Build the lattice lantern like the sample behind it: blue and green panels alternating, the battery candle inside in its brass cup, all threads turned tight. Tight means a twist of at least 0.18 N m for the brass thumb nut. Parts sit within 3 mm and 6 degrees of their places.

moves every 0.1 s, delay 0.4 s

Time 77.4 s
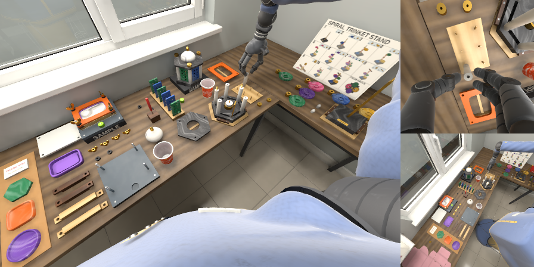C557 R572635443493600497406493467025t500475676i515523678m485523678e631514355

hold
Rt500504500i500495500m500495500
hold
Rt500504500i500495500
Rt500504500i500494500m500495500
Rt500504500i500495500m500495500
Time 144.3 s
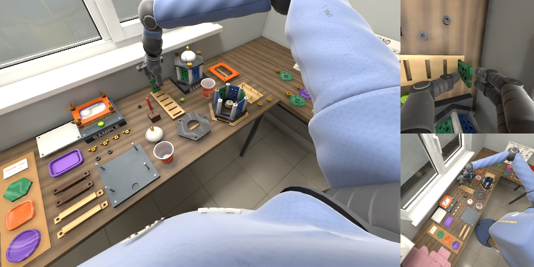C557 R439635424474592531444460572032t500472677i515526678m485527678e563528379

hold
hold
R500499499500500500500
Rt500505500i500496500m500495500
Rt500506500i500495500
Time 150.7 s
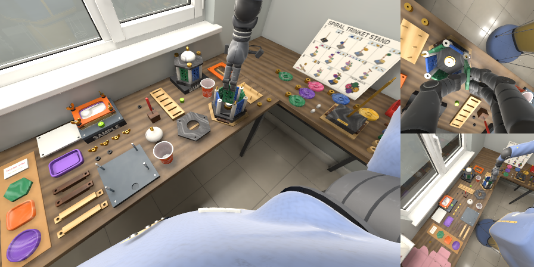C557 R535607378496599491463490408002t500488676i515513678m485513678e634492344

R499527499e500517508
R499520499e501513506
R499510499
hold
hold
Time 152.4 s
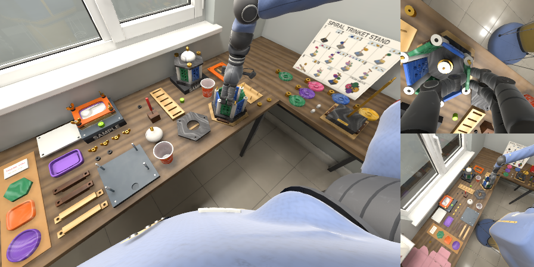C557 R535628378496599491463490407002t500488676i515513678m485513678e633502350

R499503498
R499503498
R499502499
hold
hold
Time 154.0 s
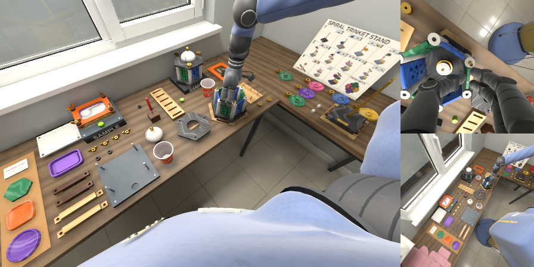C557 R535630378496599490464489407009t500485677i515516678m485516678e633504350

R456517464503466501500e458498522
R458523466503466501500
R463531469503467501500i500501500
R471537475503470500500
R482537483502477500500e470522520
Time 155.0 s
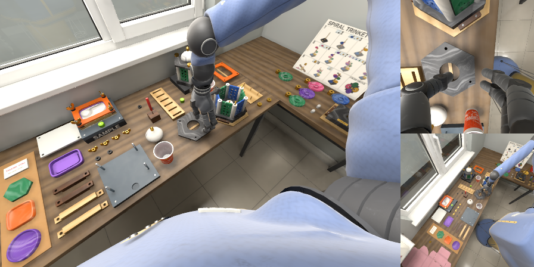C557 R504639352500600499557499418060t500458677i515540678m485541678e597500366

R499502499e502503500
hold
hold
hold
hold
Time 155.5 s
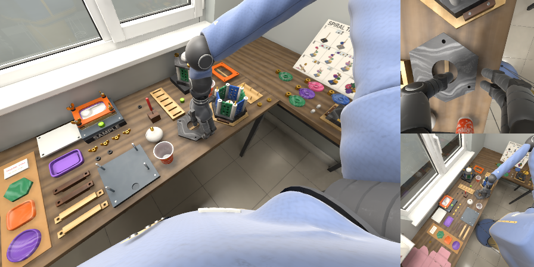C557 R503648351499600499564500424060t500458677i515540678m485541678e594506370

hold
hold
R499506499
R499512499
R499514499
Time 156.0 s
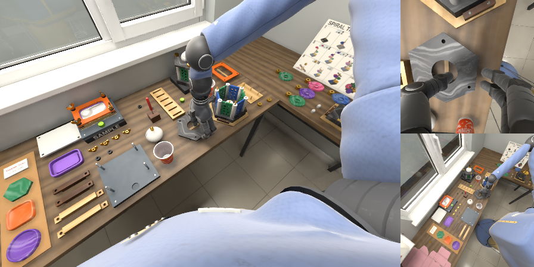C557 R503648351499600499564500423060t500458677i515540678m485541678e593506370

R500512499
R500507498
R499502498
hold
hold
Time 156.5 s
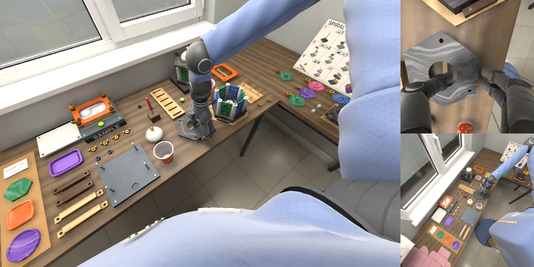C557 R503652351499600499564500423060t500458677i515540678m485541678e592509371

hold
hold
hold
R499499500
hold
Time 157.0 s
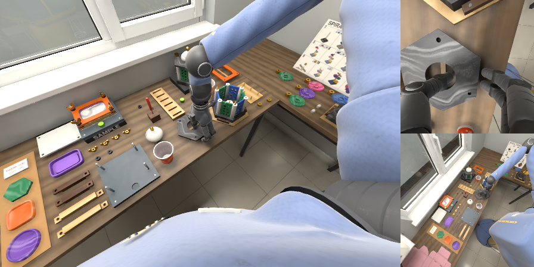C557 R503655351499600499564500423060t500458677i515540678m485541678e592511372

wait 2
Rt500506500i500495500m500495500
hold
Ri500495500m500495500
Rt500506500i500495500m500494500
Rt500506500i500495500m500494500
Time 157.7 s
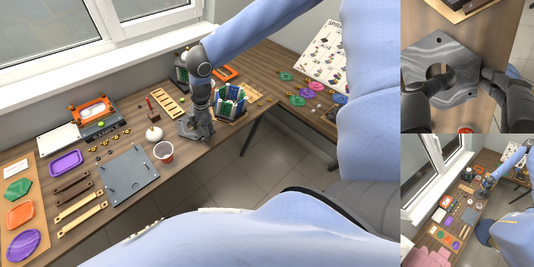C557 R502655351499600499564500423060t500458677i515540678m485541678e592511372

Rt500506500i500495500m500494500
Rt500506498i500496499m500496499
Rt500516495i500488497m500488497
Rt500526490i500480494m500480493
Rt500529489i500478493m500477492
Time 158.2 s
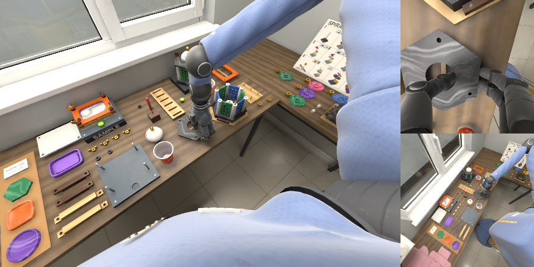C557 R502655351499600499564500423046t500466677i515534678m485534679e592511372

Rt500529489i500477493m500476493
R499498499500501500500
R500494499
R500485499501500500500
R501474500e509482492
R502461501e513473487
R505454503e522472484
R509451505501500501500e528472480
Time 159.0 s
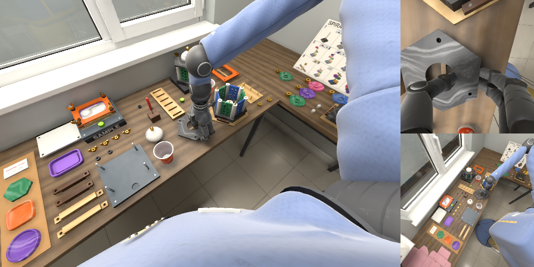C557 R502655351499600499564499423042t500468676i515533678m485533678e592511371

R515454509501501501500e533473477
R522457514e538476474
R528464518e543487475
R534473521501501501500e546495475
R538482524e545500476
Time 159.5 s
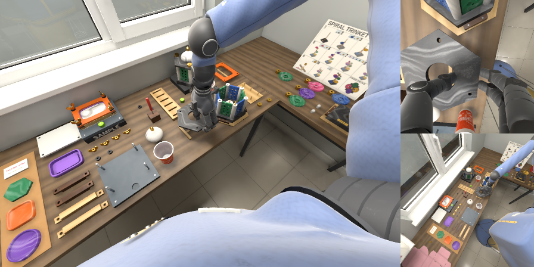C557 R506635353499600500564500423042t500468676i515533678m485533678e600497364

R540489525501501500500e543506478
R541494525501501500500e540510479
R541496526e538511479
R539497524502501500500e534511481
R535498521e529511483
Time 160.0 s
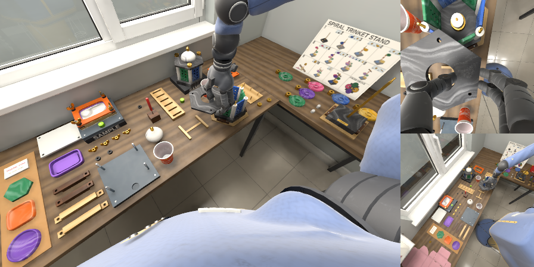C557 R522619364497600500563502422042t500468676i515533678m485533678e622490351

R529500517e522510487
R519503512501500500500e515509492
R510504507
R503505502
R500503499
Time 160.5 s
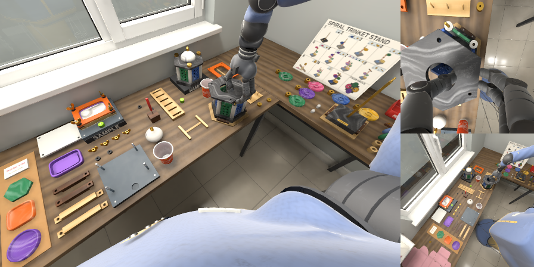C557 R544618377497600501561503421042t500468676i515533678m485533678e641495340

R499500499
hold
hold
hold
hold
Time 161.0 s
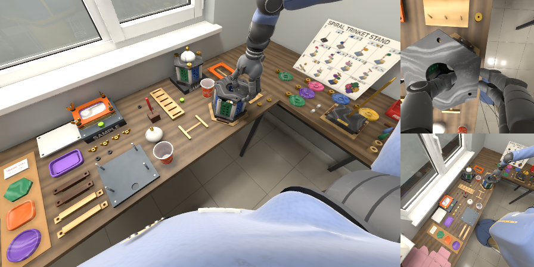C557 R550621381497600501561502421042t500468676i515533678m485533678e645498338

R499497499501500501500
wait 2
R499498498501500500500
R498499498500500500500
R498500498499500499500
R498501498
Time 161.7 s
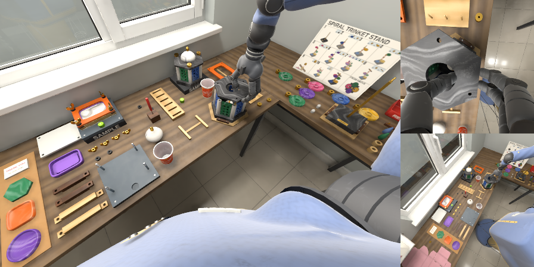C557 R550621381497600501561503421042t500468676i515533678m485533678e645498338

R499502499
R500502499
R499502499
R499502498
R499502499
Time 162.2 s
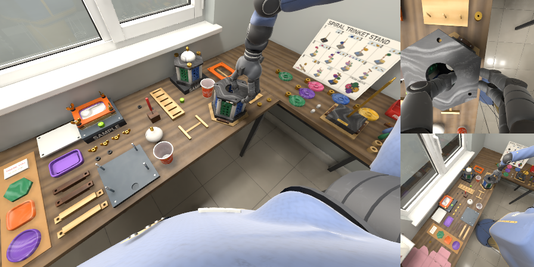C557 R549622381498600500561501421042t500468676i515533678m485533678e643498340

R499503499
R499503499
R499502499
R500502499
R500503498
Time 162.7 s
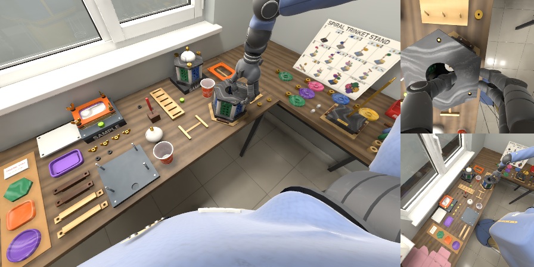C557 R549625381498600500561501421042t500468676i515533678m485533678e643499341

R499503498e504510501
Re504510501
hold
hold
hold
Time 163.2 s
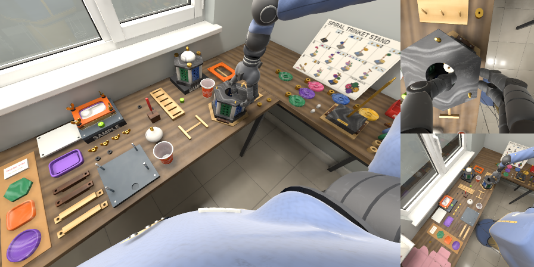C557 R549628381498600500561501421042t500468676i515533678m485533678e643501342

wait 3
Rt500527490i500479494m500478493
R499499499500500500500t500513497i500490498m500489498
R499499499500501500500t500499500i500500501m500500501
Rt500498500i500502500m500502500
R500497499501499500500t500497500i500503500m500503500
R500489499501498500500t500497499i500504499m500503499
R503479501500497500500t500494500i500505500m500505500e506491491
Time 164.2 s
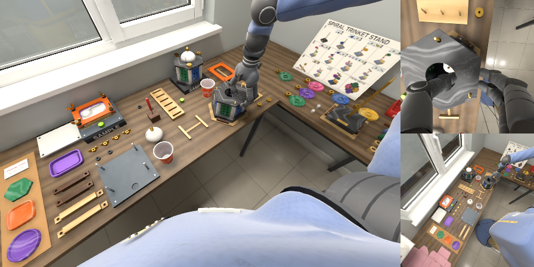C557 R549628381498600500561501421043t500467677i515533678m485533678e643503342

R517474508500492500500i500503500m500504500e513492484
R532475517500487500500e521497479
R544488524500483500500t500499500m500501500e524505479
R550503528500480500500e522511483
R552514529500478499500e520515487
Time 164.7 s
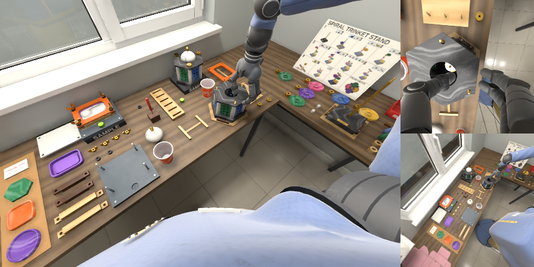C557 R551623382498600500564501423054t500461676i515538678m485538678e644501340

R551517528501477499500e516516491
R548520527501477499500e513514493
R547524526501477499500e509515497
R543532523501479499500e506516501
R538537520501481499500e504519504
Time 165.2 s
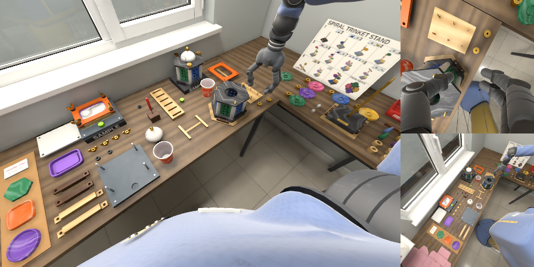C557 R576622396497600499587502451057t500459677i515539678m485539678e656503330

R526536514501485499500e505528506
R514533507501489499500e507534505
R505526502502493499500e506532504
R501518500502496499500e506527502
R499510499e504521502
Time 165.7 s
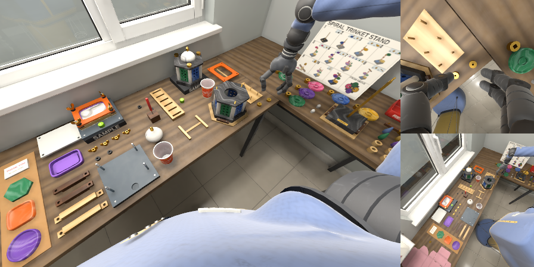C557 R599639409498600498599502489057t500459677i515539678m485539678e660511329

R499506499e502512501
R499503499500500500500e501508501
Re500505501
hold
hold
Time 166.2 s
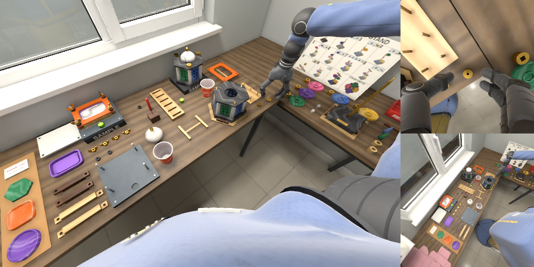C557 R602650411499600499600501498057t500459677i515539678m485539678e663525330

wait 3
R499499499t500509500i500492500m500491500
R499500499t500512500i500488500m500488500
R499501499t500504500i500497500m500497500
R498501498t500507498i500494499m500494499
R498502498t500504500i500497500m500496500
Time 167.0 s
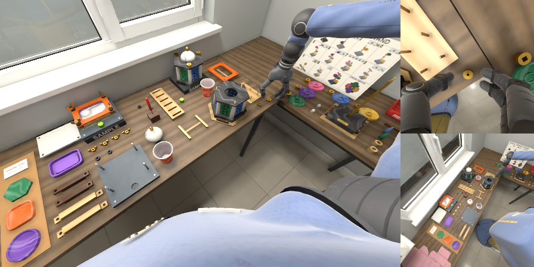C557 R602651411499600499600501498057t500459677i515539678m485539678e663526330

R499503499t500508498i500494499m500493498
R499504499t500516495i500487497m500487496
R499503499t500501500i500499500m500498500
R500503499t500507499i500494499m500494499
R500503499t500491503i500505502m500505502
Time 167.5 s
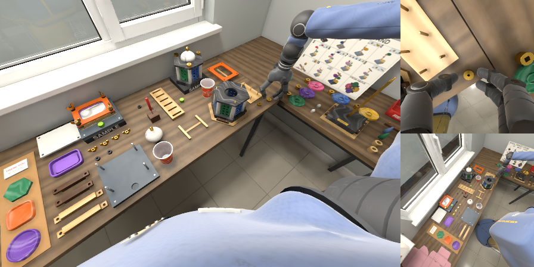C557 R602652411499600499600501498036t500471676i515529678m485529678e663527331

R499504499t500494502
R499504499
R499503499e502508500
R499498499e500503501
R500498499t500498501i500502501e499499501
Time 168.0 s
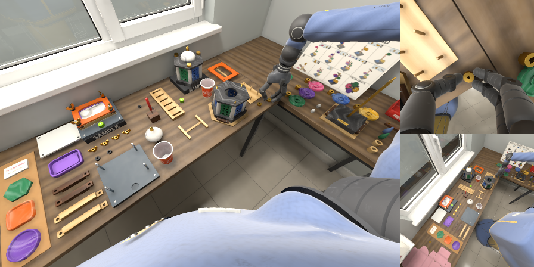C557 R602655411499600499600501498020t500479674i515522677m485522676e663528331

hold
hold
hold
hold
Rt500504500i500497501m500498501
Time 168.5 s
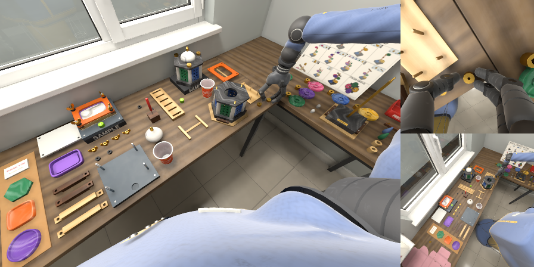C557 R602657411499600499600501498030t500473676i515526678m485526677e663529332

Rt500506500i500495500m500496501
hold
Rt500506500i500494500m500495500
Rt500505500i500495500m500494500
Rt500505500i500495500m500494500
Rt500506500i500494500m500494500
Rt500501500i500494500m500499500
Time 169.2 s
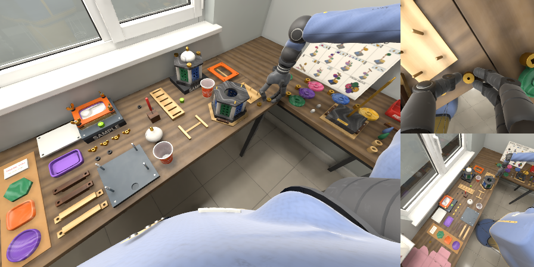C557 R602656411499600499600501498022t500477677i515522678m485523678e663529332

Rt500503499i500498499m500497499
Rt500507497i500496498m500494498
Rt500511496i500494497m500491497
Rt500511495i500493497
Rt500511495i500492497m500491496
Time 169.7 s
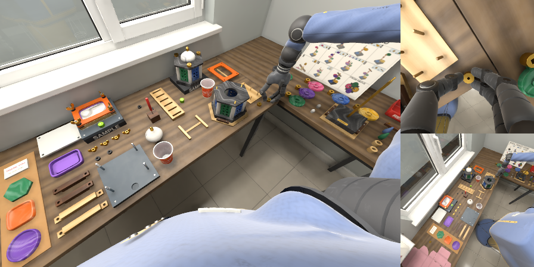C557 R602656411499600499600501498014t500481678i515517679m485519679e663529332

R499499499500501500500t500511496
R499498499
R497489498500498500500
R492477497500493500500
R479465495500485500500
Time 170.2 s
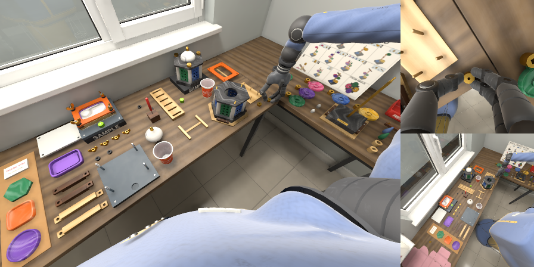C557 R602656411499600499600501498012t500482676i515517678m485518679e663529332

R465457492500477500500
R456455490500470500500e484474510
R451455490500465500500e481473512
R449457489500464500500e477472514
R448459489500465500500
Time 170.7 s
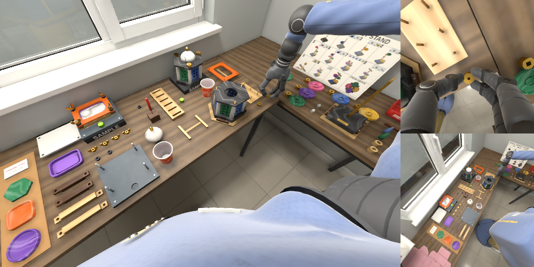C557 R595646410499600500599501514012t500482677i515517678m485518678e662525331

R453464489499470501500
R461472490499478501500
R471482494499486500500
R480490495499492500500
R489499497500496501500
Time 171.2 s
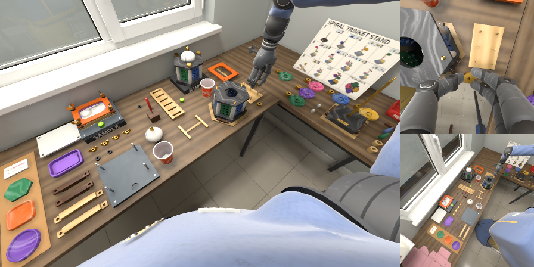C557 R569623404499600501571500570012t500482677i515517678m485518678e652510337

R496503498
R499503499500500500500
hold
hold
hold
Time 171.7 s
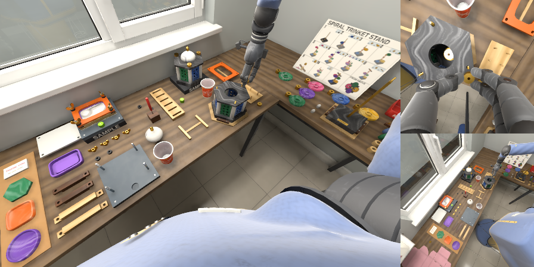C557 R558617402499600500556501583012t500482677i515517678m485518678e645504342

hold
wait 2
R498498499
R497498500500502500500e498499501
R495498501500503500500e496499503
R494498501500503500500e495500504
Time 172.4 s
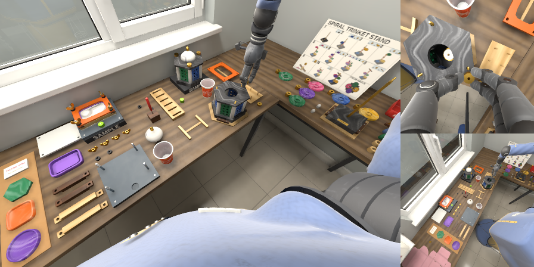C557 R558618402499600499556501583012t500482677i515517678m485518678e644505342

R495499501500503500500
R495499501500503500500
R496499501500503500500
R497501500
R499503499
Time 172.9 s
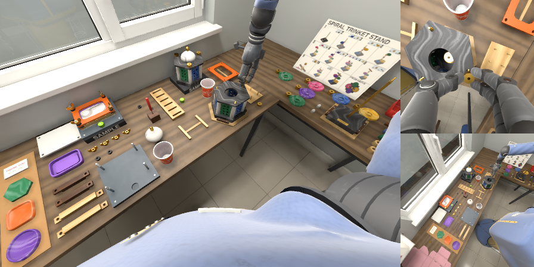C557 R556618402499600499559501581012t500482677i515517678m485518678e643504343

R499503499
R499503499
R499503499
R499503499
R499503499
